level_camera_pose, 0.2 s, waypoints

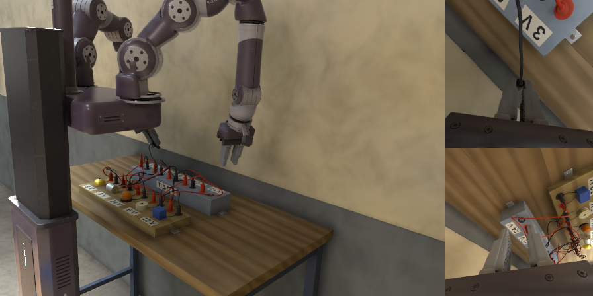R 34 311 1086, -16 93 34, -90 1 -45, 27. L -271 391 1572, 46 88 7, -86 43 27, 11. Base. Camera 1348, 1 25 97, 100 -5 0
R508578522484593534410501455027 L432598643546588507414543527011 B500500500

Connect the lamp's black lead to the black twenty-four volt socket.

L433596643547588506414544527000
